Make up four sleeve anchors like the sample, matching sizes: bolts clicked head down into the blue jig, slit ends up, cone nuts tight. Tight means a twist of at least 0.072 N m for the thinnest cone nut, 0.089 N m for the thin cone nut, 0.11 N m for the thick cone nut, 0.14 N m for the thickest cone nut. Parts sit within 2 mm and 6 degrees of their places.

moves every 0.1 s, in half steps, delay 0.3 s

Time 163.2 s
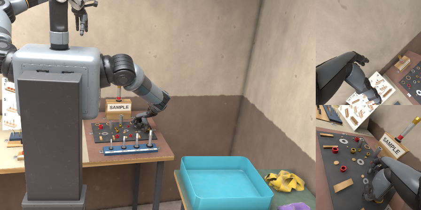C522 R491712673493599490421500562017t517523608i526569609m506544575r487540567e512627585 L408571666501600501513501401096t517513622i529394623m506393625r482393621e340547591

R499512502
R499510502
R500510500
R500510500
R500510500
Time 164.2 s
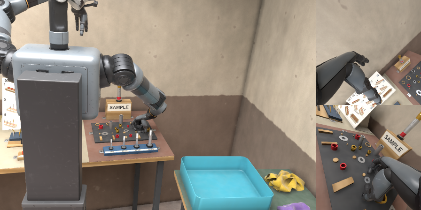C522 R491716674493599491421500562017t518523608i526569609m506544575r487540567e508627588 L408571666501600501513501401096t517513622i529394623m506393625r482393621e340547591

hold
hold
R500500500t500504500i500496500
Rt500505500i500495500
R500502500502500501500i500495500
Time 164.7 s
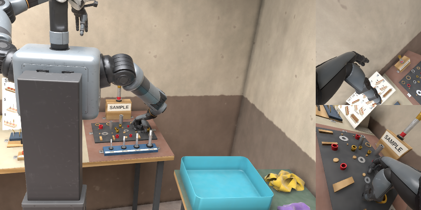C522 R491716673493599490421500562017t518523608i526569609m506544575r487540567e508627587 L408571666501600501513501401096t517513622i529394623m506393625r482393621e340547591

Ri500495500
Ri500495500
Rt500502500i500495500
Rt500503500i500495500
Rt500504500i500495500
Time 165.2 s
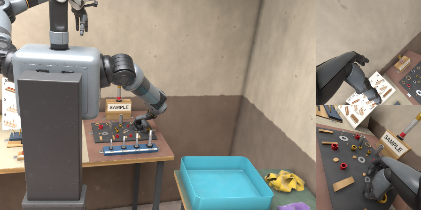C522 R491716673492599491421499562009t518528608i525563609m506544575r487540567e509628587 L408571666501600501513501401096t517513622i529394623m506393625r482393621e340547591

Rt500501500i500497500
Rt500501499i500498498
Rt501503498i500496497m500500497r500500497
hold
Rt501504499i500495498m500500497r500500497
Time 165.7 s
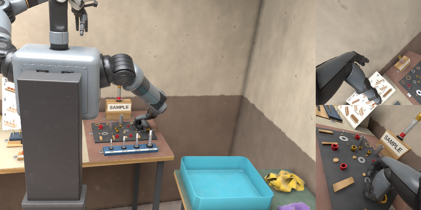C522 R491716673492599491422499562006t517529608i525558610m506544575r487540567e509628587 L408571666501600501513501401096t517513622i529394623m506393625r482393621e340547591

Rm500500497r500500497
hold
Rm500500497r500500497
hold
R500498500m500500497r500501497
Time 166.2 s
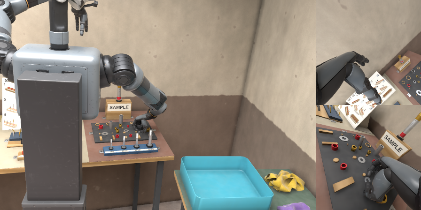C522 R491716673492599491422499562006t517529608i525559610m506544570r487540562e508628587 L408571666501600501513501401096t517513622i529394623m506393625r482393621e340547591

R500492500
R498482499500502500500
R496462492500504500500t501505498m500501498r500501499
R489446477500506500500
R478438456500508500500
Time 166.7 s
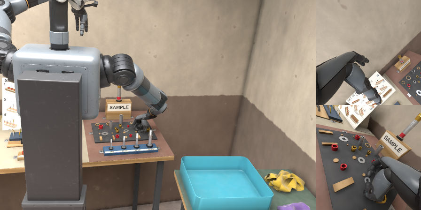C522 R491715673492599491422499562006t517529608i525558610m506544567r487541559e509628587 L408571666501600501513501401096t517513622i529394623m506393625r482393621e340547591

R466440435500510500500
R458448422499510502500
R453458416500510503500
R453468413500512503500
R453474413499512502500
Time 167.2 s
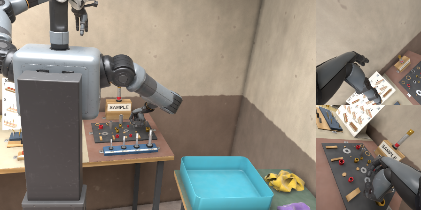C522 R485700662493599492426500568006t517529608i525558610m506545565r487542558e525624572 L408571666501600501513501401096t517513622i529394623m506393625r482393621e340547591

R451480412499510502500
R451486412499510502500
R452492410500510500500
R453498413500510500500
R455506420500510500500
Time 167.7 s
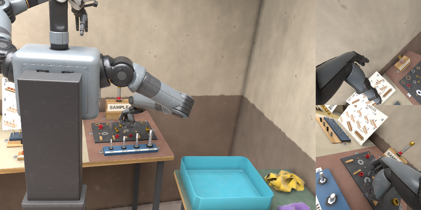C522 R472693638491599492434500575006t517529608i525558610m506545565r487542558e537619553 L408571666501600501513501401096t517513622i529394623m506393625r482393621e340547591

R463512433500510500500
R474520451500510500500
R484524471499508502500
R494516488
hold
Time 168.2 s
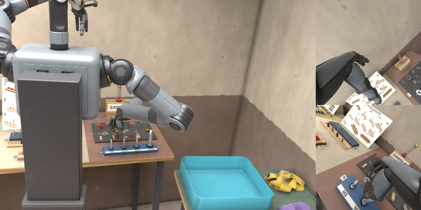C522 R461694617490599494441499581006t517529608i525558610m506545565r487542558e535625535 L408571666501600501513501401096t517513622i529394623m506393625r482393621e340547591

hold
R500500500
R498500499
R492506497498500506500
R490510497494500511500
R494510498497500508500
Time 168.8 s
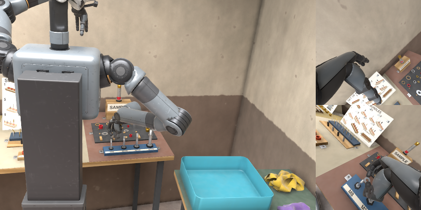C522 R459696615489599493443499582006t517529608i525558610m506545565r487542558e532628530 L408571666501600501513501401096t517513622i529394623m506393625r482393621e340547591

R498510499
R498514499
R498512499
R500506500
hold
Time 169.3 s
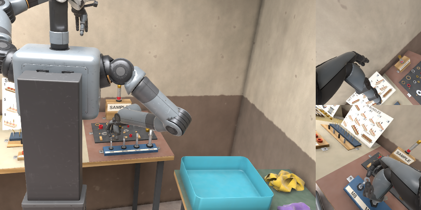C522 R458699614484598491443498582006t517529608i525558610m506545565r487542558e532628531 L408571666501600501513501401096t517513622i529394623m506393625r482393621e340547591

R500500500
hold
R500504500
R500516500
R500530500
R500536500
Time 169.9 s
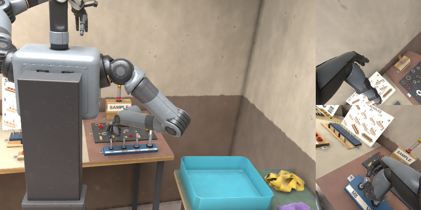C522 R458700614484598491443498582006t517529608i525558610m506545565r487542558e532629531 L408571666501600501513501401096t517513622i529394623m506393625r482393621e340547591

R498534499
R500534500
R500530500
R498520499
R500510500
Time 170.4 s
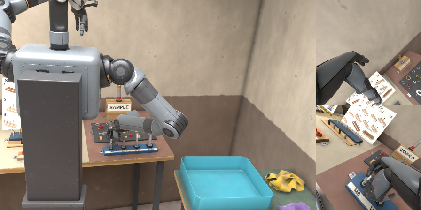C522 R457708614484598491443498582006t517529608i525558610m506545565r487542558e529632531 L408571666501600501513501401096t517513622i529394623m506393625r482393621e340547591

hold
hold
hold
Rt501502499i500498499
Rt500499500i500501500
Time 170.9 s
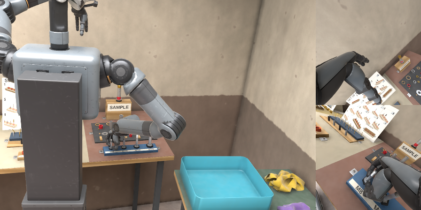C522 R458713615484598491443498582006t517529608i525558610m506545565r487542558e528633531 L408571666501600501513501401096t517513622i529394623m506393625r482393621e340547591

hold
Rt500498500i500502500
R500496500t500495500i501508500m500499503r500499503
R500486500500496500500t500491501i501512500m500500506r500499505
R502474501500494500500t500493501m500500506r500499505
R505454504500492500500t500498500m500500506r500499505
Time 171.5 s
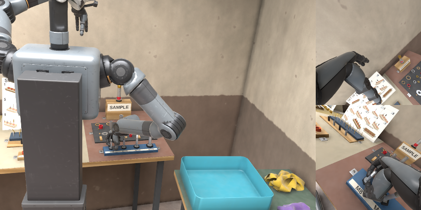C522 R458713615484598491443498582008t517528608i525559610m506545565r487542558e528633531 L408571666501600501513501401096t517513622i529394623m506393625r482393621e340547591

R510436510501490498500t500501499m500499504r500499504
R523426522501488498500m500499503
R537426535500488500500
R550440550500488500500m500500501r500500501
R562460561501488498500
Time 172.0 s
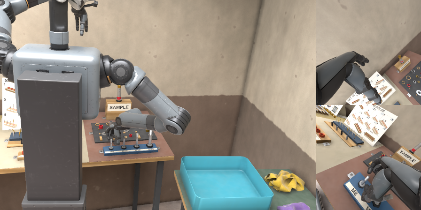C522 R459703616485599491439498579020t517521608i526571610m506544573r487540565e533627535 L408571666501600501513501401096t517513622i529394623m506393625r482393621e340547591

R570480567500490497500
R572496568500490497500e504468548
R570510567500488500500e494496538
R568518566500488500500
R568526563501490498500
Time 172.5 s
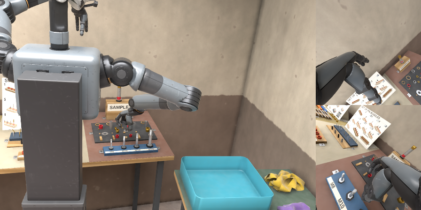C522 R473689629488599491430498572019t517522608i526571610m506544575r487540567e543607549 L408571666501600501513501401096t517513622i529394623m506393625r482393621e340547591

R566534562501490498500
R564542562501488498500
R562546561501488498500
R558550556502490497500
R552550548502490497500
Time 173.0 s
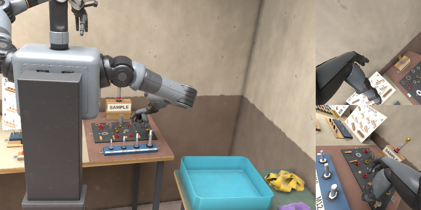C522 R490694645489599490424498565019t517522608i526571610m506544575r487540567e538612560 L408571666501600501513501401096t517513622i529394623m506393625r482393621e340547591

R538548533501490496500
R523540519501492496500
R512524507
hold
R501500498501500498500
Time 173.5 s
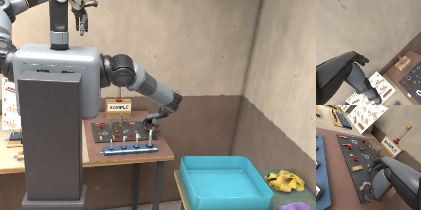C522 R506708661491599490417498556019t517522608i526571610m506544575r487540567e524623576 L408571666501600501513501401096t517513622i529394623m506393625r482393621e340547591

R501500498
hold
hold
R500504500
R500508500
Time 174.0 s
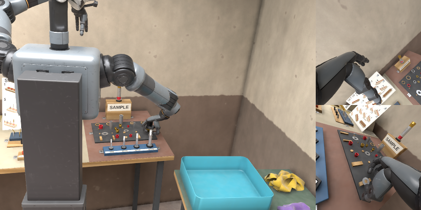C522 R508711662492599491416499554019t517522608i526571610m506544575r487540567e521624579 L408571666501600501513501401096t517513622i529394623m506393625r482393621e340547591

R498510499
R498510499
R500510500
R502508501
hold
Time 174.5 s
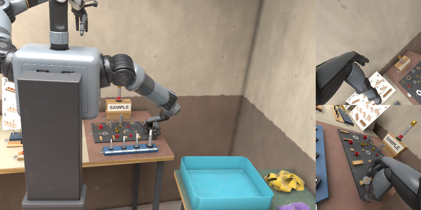C522 R508713662493599491416499554019t517522608i526571610m506544575r487540567e520624580 L408571666501600501513501401096t517513622i529394623m506393625r482393621e340547591

hold
hold
hold
R498498499
R498496499
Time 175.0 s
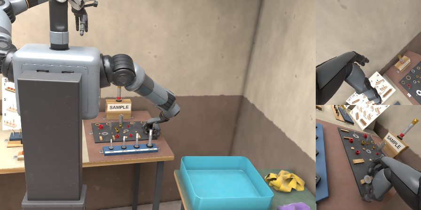C522 R508714662493599491416499554019t517522608i526571610m506544575r487540567e519625581 L408571666501600501513501401096t517513622i529394623m506393625r482393621e340547591

hold
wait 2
Rt500505500i499494499
hold
hold
Ri499495500
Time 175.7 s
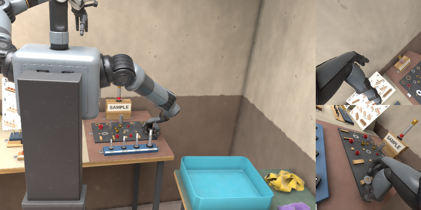C522 R508714662493599491416499554019t517522608i526571610m506544575r487540567e519625580 L408571666501600501513501401096t517513622i529394623m506393625r482393621e340547591

Rt500501500i499495500
Rt500502500
Rt500503500i500495500
Rt500501499i500498499
Rt501503499i500497498m500500497r500500497
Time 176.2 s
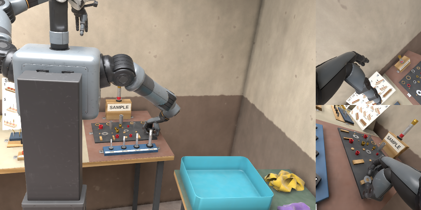C522 R508714662493599491416499554010t517527608i525563609m506544575r487540567e519625580 L408571666501600501513501401096t517513622i529394623m506393625r482393621e340547591

Rt501503498
Rt501505499i500495498m500500497r500500497
Rm500500497r500500497
Rt500504499m500500497r500500497
Rm500500497r500500497
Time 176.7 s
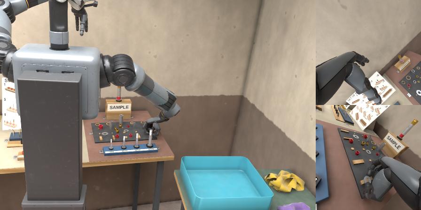C522 R508714662493599491416499554009t517527608i525562609m506544572r487540564e519625580 L408571666501600501513501401096t517513622i529394623m506393625r482393621e340547591

hold
R502498501t501504498m500500497r500501498
R500492500
R495476496500498500500
R490460487500496500500m500501498r500501499
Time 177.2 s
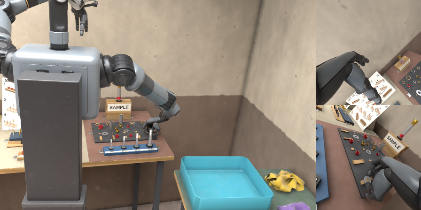C522 R508714662493599491416499554009t517528608i525562610m506544568r487540560e519625580 L408571666501600501513501401096t517513622i529394623m506393625r482393621e340547591

R477450471500494500500
R463444453502494501500e559468444
R451446439500492503500
R446454432499492502500
R443462433499492502500
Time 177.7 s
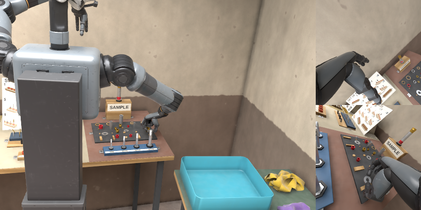C522 R504704658494599491414499551009t517528608i525562610m506545565r487542558e526622574 L408571666501600501513501401096t517513622i529394623m506393625r482393621e340547591

R441466432499492502500
R441470429499492502500
R439476428499492502500
R442482430499490502500
R446490435500490500500
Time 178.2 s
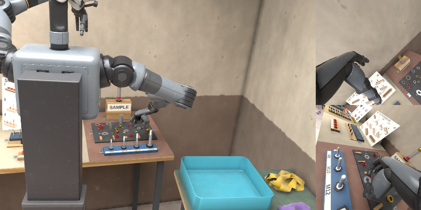C522 R489693639494599490411499545009t517528608i525562610m506545565r487542558e539612559 L408571666501600501513501401096t517513622i529394623m506393625r482393621e340547591

R456504448500492500500e506486492
R471516466499494502500e500502497
R485516484499496502500
R495510494
hold
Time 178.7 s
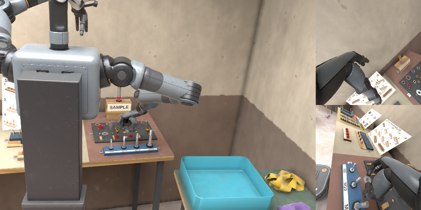C522 R475691622495599490407499538009t517528608i525562610m506545565r487542558e543605553 L408571666501600501513501401096t517513622i529394623m506393625r482393621e340547591

hold
hold
R497504490500498500500
R495510484
R494512488497500500500
R496510495
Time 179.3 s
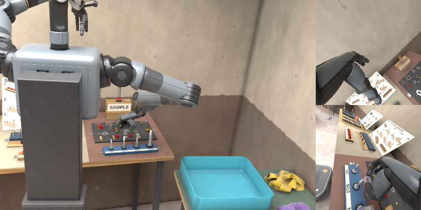C522 R474693621495599489407499536009t517528608i525562610m506545565r487542558e542606552 L408571666501600501513501401096t517513622i529394623m506393625r482393621e340547591

R500512500500500500500
R500514500
R500508500
R500502500
hold
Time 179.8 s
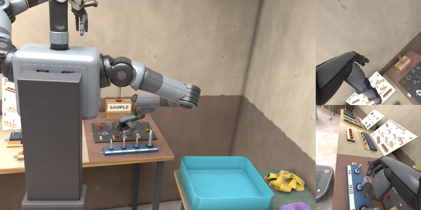C522 R473696619494599488407499536009t517528608i525562610m506545565r487542558e542608552 L408571666501600501513501401096t517513622i529394623m506393625r482393621e340547591

hold
R500518500493500502500
R502538501486500505500
R500544503486500505500
R502544501489500504500
R500542500
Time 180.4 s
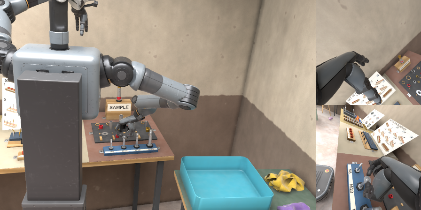C522 R473698619494599486407499536009t517528608i525562610m506545565r487542558e541610552 L408571666501600501513501401096t517513622i529394623m506393625r482393621e340547591

R500540497
R500526500t502503499i499494497
R500512500500500500500
hold
hold
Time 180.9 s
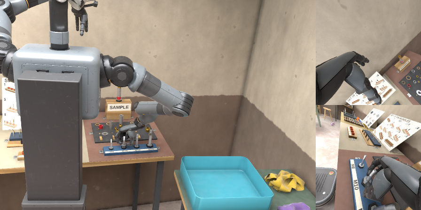C522 R473710619490597478407499536009t517528608i525562610m506545565r487542558e536619555 L408571666501600501513501401096t517513622i529394623m506393625r482393621e340547591

hold
hold
R500502500t501502499i500497498
Rt500499500i500499500
Ri500501500
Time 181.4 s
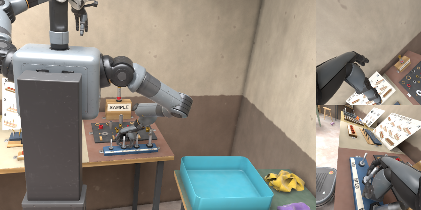C522 R473712619490597478407499536009t518527608i525562610m506545565r487542558e535620555 L408571666501600501513501401096t517513622i529394623m506393625r482393621e340547591

Rt500498500i500502500
R500498500t500497500i500503500
R500494500t500493501i501509500m500499504r500499503
R500484500t500491501i501511500m500500506r500499505
R500472500501502498500t500494500m500500506r500499506
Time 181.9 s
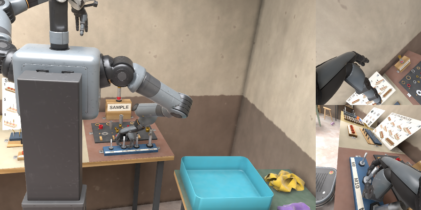C522 R473712619491597478407499536011t518526608i525563610m506545565r487542558e535621555 L408571666501600501513501401096t517513622i529394623m506393625r482393621e340547591

R499450504504502498500t500498499m500500506r500499505
R499428512504502498500
R499412529503504500500r500500502
R498410546503504500500m500500501
R496424569501502498500m500500501
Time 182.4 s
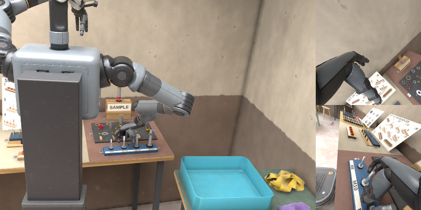C522 R473706619491598480407499537025t518517608i526574610m506544572r487540565e538616554 L408571666501600501513501401096t517513622i529394623m506393625r482393621e340547591

R495444588502502497500e486496552
R494470600503504500500
R496496606503504500500
R496522604504504498500
R495540598
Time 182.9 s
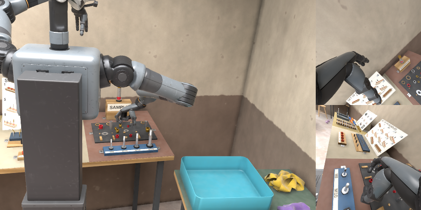C522 R473685634493598483408500539025t518518608i526575610m506544575r487540566e539609561 L408571666501600501513501401096t517513622i529394623m506393625r482393621e340547591

R496558589505502496500
R496570579505504496500
R498582560507504498500
R498586543507504498500
R499576524505504496500
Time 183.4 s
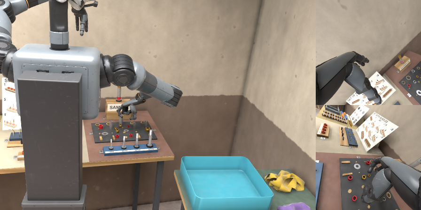C522 R472691662493599485409500542025t518518608i526575610m506544575r487540566e523620580 L408571666500600501513501401096t517513622i529394623m506393625r482393621e340547591

R500558510
R503532502504502498500
R502510501
hold
hold
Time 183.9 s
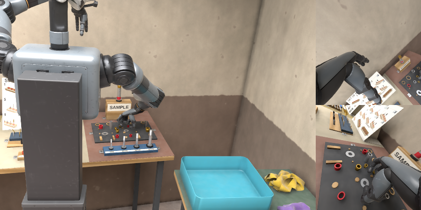C522 R471711673494599488411500545025t518518608i526575610m506544575r487540566e505627590 L408571666501600501513501401096t517513622i529394623m506393625r482393621e340547591

hold
R501504498
R501510498
R500512500
R497510500
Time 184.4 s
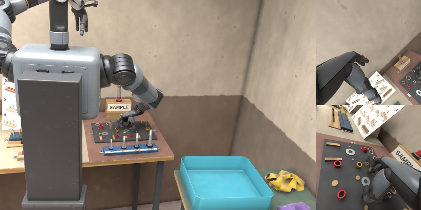C522 R471713673494599490411499545025t518518608i526575610m506544575r487540566e505627590 L408571666501600501513501401096t517513622i529394623m506393625r482393621e340547591

R498510499
R500510500
R500510500
R500500500
Rt499500500
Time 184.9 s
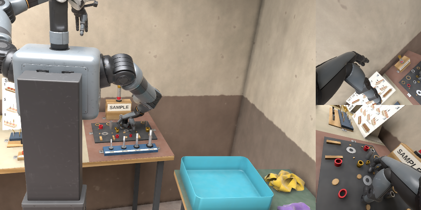C522 R471715673494599490411499545025t518518608i526575610m506544575r487540566e502628591 L408571666501600501513501401096t517513622i529394623m506393625r482393621e340547591

R500500500
hold
hold
hold
Rt500502500i500497500
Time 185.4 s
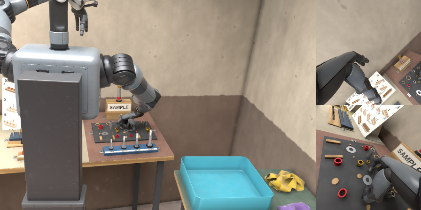C522 R471716673494599490411499545025t517518608i526574609m506544575r487540566e502628591 L408571666501600501513501401096t517513622i529394623m506393625r482393621e340547591

Rt500505500i499495500
Ri499495500
Ri499495500
Rt500502500i499495500
R501500498t500502500i499495500
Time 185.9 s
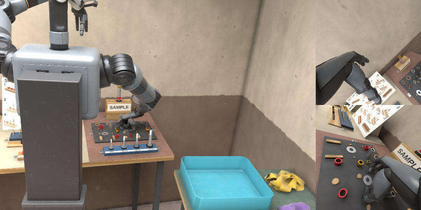C522 R471716673494599490411499545022t517520608i526572609m506544575r487540566e502628591 L408571666501600501513501401096t517513622i529394623m506393625r482393621e340547591

R501502498t500502500i499494500
R500502500t500503500i499494500
Rt500499500i500499499
Rt501502499i500497498m500500499r500500499
Rt501504498i500497497m500500497r500500497
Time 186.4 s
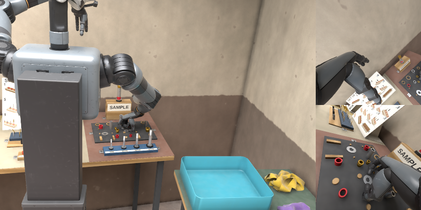C522 R471716673494599490411499545013t517524608i526564609m506544575r487540566e502628591 L408571666501600501513501401096t517513622i529394623m506393625r482393621e340547591

Ri500495498
Rm500500497r500500497
Rm500500497r500500497
Rm500500497
R500500500t500502499m500500497r500500497
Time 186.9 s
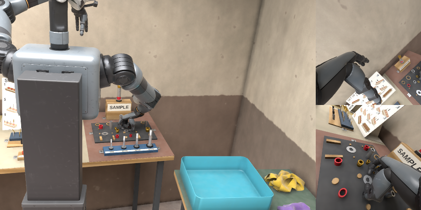C522 R471716673494599490411499546013t518525608i526565609m506544572r487540564e502628591 L408571666501600501513501401096t517513622i529394623m506393625r482393621e340547591

R500498500
R498496499m500500497r500501498
R500486497
R502474497
R505464494500508500500m500500499r500501499
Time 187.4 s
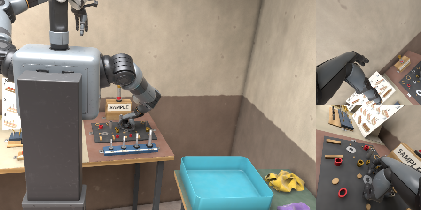C522 R471716673494599490411499546013t518525608i526565610m506544568r487540560e502628591 L408571666501600501513501401096t517513622i529394623m506393625r482393621e340547591

R507460488500520500500
R509462477500530500500
R511464471500536500500
R515468466500538500500
R513472465500538503500
